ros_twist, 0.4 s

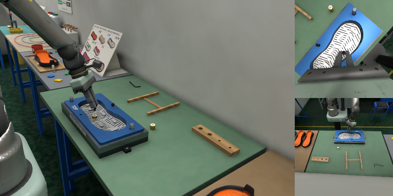R 404 232 113, 26 -27 -93, -72 -70 0, 12. Base. Camera 54 -566 538, 55 72 -42, 80 -59 4

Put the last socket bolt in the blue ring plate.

twist: {linear: {x: -0.099, y: 0.110, z: -0.047}, angular: {x: -0.37, y: -0.37, z: 0.04}}
gripper: {position: 0.000}
cmd_vel: {linear: {x: 0.000, y: 0.000}, angular: {z: 0.000}}
